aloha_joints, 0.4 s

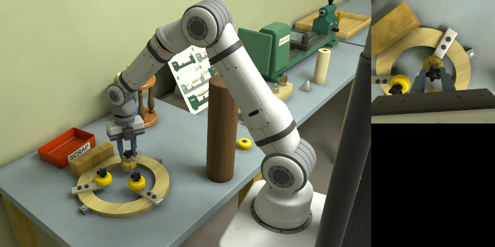R joints 2 31 107 0 42 -144, 576 -18 87, 0 0 -100, -62 -79 0, 30. Torso joints 582. Base. Camera -84 821 837, 40 -75 -52, -88 -47 0
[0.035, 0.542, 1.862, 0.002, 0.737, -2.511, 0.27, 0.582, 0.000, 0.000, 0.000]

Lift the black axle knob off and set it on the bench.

[0.080, 0.502, 1.859, 0.003, 0.780, -2.491, 0.00, 0.582, 0.000, 0.000, 0.000]
